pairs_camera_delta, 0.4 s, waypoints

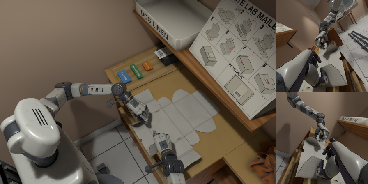R 96 253 1098, -5 16 99, -26 -95 14, 15, tips 17 27 105, 17 70 107, 6 43 74, -10 40 66, -22 39 60. L 28 163 1170, 39 76 51, -61 -20 77, 16, tips 18 -26 106, 17 -70 107, 6 -43 74, -10 -40 66, -22 -39 60. Base. Camera 1894, -8 -58 -81

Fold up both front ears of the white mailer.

R: position x=-4 y=+5 z=+37 rotation rx=-4.3 ry=+6.2 rz=+7.1 grip=+3 thumb thumb_x=+0 thumb_y=-4 thumb_z=+3 index index_x=+0 index_y=+1 index_z=+0 middle middle_x=+0 middle_y=+0 middle_z=+1 ring ring_x=+0 ring_y=+0 ring_z=+0 little little_x=+1 little_y=+0 little_z=+0 | L: position x=+15 y=+30 z=+19 rotation rx=+2.7 ry=-8.6 rz=-5.4 grip=+3 thumb thumb_x=-1 thumb_y=+3 thumb_z=+1 index index_x=+0 index_y=+0 index_z=+0 middle middle_x=+0 middle_y=+0 middle_z=+0 ring ring_x=+0 ring_y=+0 ring_z=+0 little little_x=+0 little_y=+0 little_z=+0 | base forward=+0 left=-1 turn_left=+0.0
